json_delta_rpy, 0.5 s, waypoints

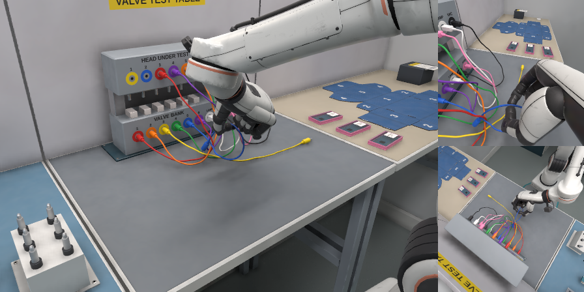R 572 45 961, 50 1 -87, 3 -100 0, 0, tips 25 56 154, 26 75 157, 9 64 89, -14 61 80, -31 59 72. Base. Camera -83 460 1312, 77 -45 -45, -50 -87 1

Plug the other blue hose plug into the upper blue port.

{"arm": {"position": {"x": -44.9, "y": -16.7, "z": 13.7}, "rotation": {"roll": 0.0, "pitch": -0.1, "yaw": -9.9}, "thumb": {"thumb_x": 0.6, "thumb_y": 9.3, "thumb_z": -4.2}, "index": {"index_x": 1.8, "index_y": -9.3, "index_z": -5.1}, "middle": {"middle_x": 0.0, "middle_y": 0.0, "middle_z": -0.1}, "ring": {"ring_x": -0.2, "ring_y": 0.4, "ring_z": -0.1}, "little": {"little_x": 0.5, "little_y": 0.0, "little_z": -0.1}}, "base": {"forward": -0.3, "left": 0.4, "turn_left": 0.0}}
